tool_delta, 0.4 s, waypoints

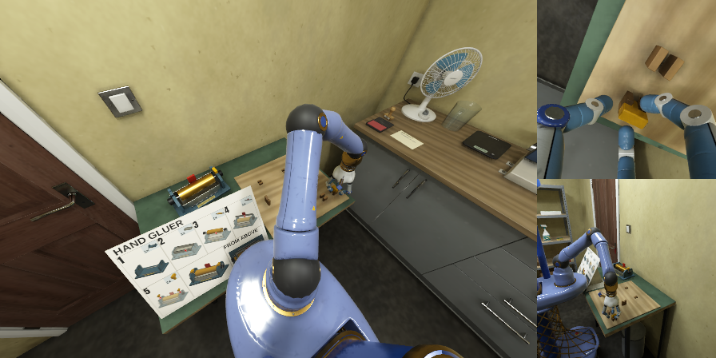R 322 695 510, 0 100 0, -52 0 85, 34, tips 0 -25 147, 22 13 147, -22 12 147. Base. Camera 748, 0 77 63, 100 0 0

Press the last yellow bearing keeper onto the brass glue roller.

R500500500500500500488t500506500i494496500m506496500 B500500500
